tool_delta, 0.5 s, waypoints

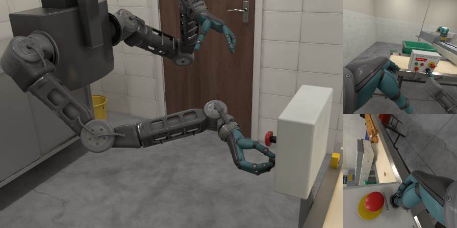R 233 545 901, 87 -1 -50, -35 69 -63, 5, tips 18 37 123, 21 58 124, 4 54 125, -12 52 121. L 127 334 1306, -14 76 -63, -98 1 22, 96, tips 15 12 123, 21 -106 124, 4 -106 125, -13 -107 122. Base. Camera 1482, -2 40 91, 100 6 0

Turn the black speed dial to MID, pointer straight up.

R501500501500500423495t497513496i500493498m500497500r500500501 L500500500500500500500 B499500500
